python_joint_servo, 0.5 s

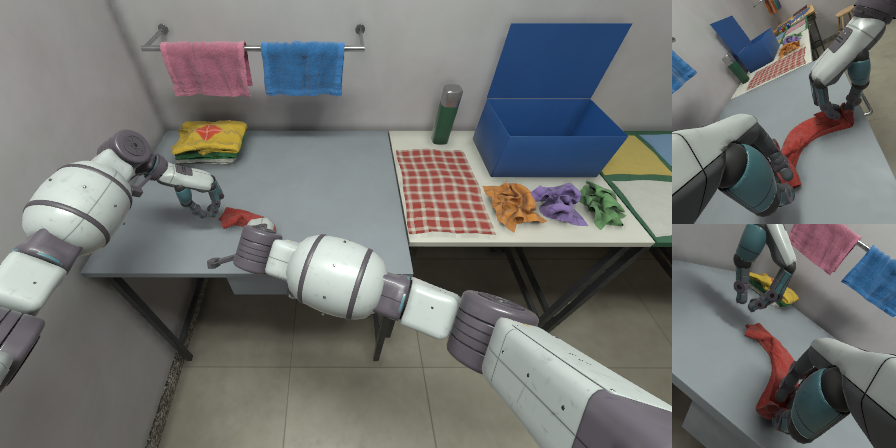R joints 49 9 -73 88 1 -73 67, 644 195 816, 13 1 -99, 98 14 13, 8, tips 21 43 153, 30 75 154, 6 68 155. L joints 47 38 -29 66 78 -75 -63, 749 366 873, 0 1 -100, -42 91 1, 4, tips 21 -46 153, 30 -70 154, 6 -70 154. Torso joints 565. Base. Head 0 49. Camera 111 0 1543, 66 0 -75, 0 -100 0
right.servo_j([0.854, 0.158, -1.276, 1.535, 0.020, -1.279, 1.173])
right.gripper.move(0.008)
right.move_thumb(0.021, 0.043, 0.153)
right.move_index(0.030, 0.075, 0.154)
right.move_middle(0.006, 0.068, 0.155)
left.servo_j([0.824, 0.661, -0.498, 1.145, 1.366, -1.315, -1.107])
left.gripper.move(0.004)
left.move_thumb(0.021, -0.046, 0.153)
left.move_index(0.030, -0.070, 0.154)
left.move_middle(0.006, -0.070, 0.154)
torso.move(0.565)
base.move(0.000, 0.000, 0.000)
head.move(-0.001, 0.849)

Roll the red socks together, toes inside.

right.servo_j([0.851, 0.158, -1.277, 1.538, 0.017, -1.280, 1.174])
right.gripper.move(0.000)
right.move_thumb(0.021, 0.051, 0.153)
right.move_index(0.030, 0.066, 0.155)
right.move_middle(0.006, 0.060, 0.155)
left.move_thumb(0.022, -0.045, 0.153)
left.move_index(0.030, -0.071, 0.154)
